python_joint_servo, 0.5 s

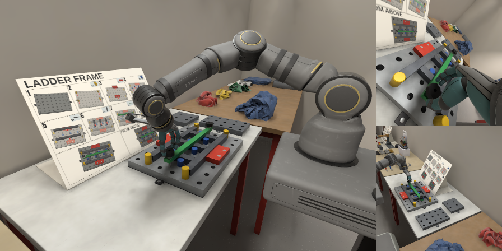R joints 6 65 58 83 104 -97 -26, 481 138 70, 0 0 -100, 2 -100 0, 46, tips 13 10 104, 20 68 106, 6 68 106. Torso joints 589. Base. Camera 141 614 388, 46 -81 -37, -86 -51 3
arm.servo_j([0.108, 1.142, 1.005, 1.453, 1.820, -1.698, -0.450])
arm.gripper.move(0.046)
arm.move_thumb(0.013, 0.010, 0.104)
arm.move_index(0.020, 0.068, 0.106)
arm.move_middle(0.006, 0.068, 0.106)
torso.move(0.589)
base.move(0.000, 0.000, 0.000)

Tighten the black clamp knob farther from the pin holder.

arm.servo_j([0.262, 0.845, 1.151, 1.670, 2.018, -1.770, -0.465])
arm.move_thumb(0.012, 0.010, 0.104)
arm.move_index(0.020, 0.069, 0.106)
arm.move_middle(0.006, 0.069, 0.106)
